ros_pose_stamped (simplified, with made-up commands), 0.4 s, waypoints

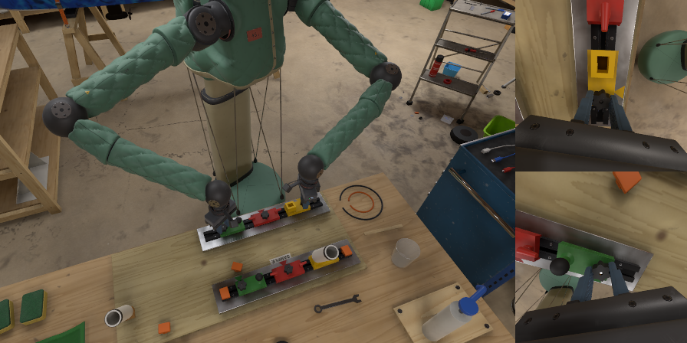R 523 -547 67, 0 0 -100, 14 -99 0, 28. L 652 -243 67, 0 0 -100, -83 56 0, 28. Base. Camera 1075 -865 1124, -48 43 -76, 67 74 -1
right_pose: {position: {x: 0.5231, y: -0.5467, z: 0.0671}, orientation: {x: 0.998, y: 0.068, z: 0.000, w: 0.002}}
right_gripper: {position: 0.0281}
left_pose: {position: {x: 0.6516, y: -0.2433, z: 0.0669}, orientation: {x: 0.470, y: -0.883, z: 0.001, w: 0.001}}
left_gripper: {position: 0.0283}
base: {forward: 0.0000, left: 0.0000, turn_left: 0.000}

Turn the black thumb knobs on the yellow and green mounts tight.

right_pose: {position: {x: 0.5233, y: -0.5465, z: 0.0662}, orientation: {x: 0.928, y: -0.372, z: 0.002, w: 0.001}}
right_gripper: {position: 0.0000}
left_pose: {position: {x: 0.6518, y: -0.2432, z: 0.0662}, orientation: {x: 0.029, y: -1.000, z: -0.002, w: -0.001}}
left_gripper: {position: 0.0001}
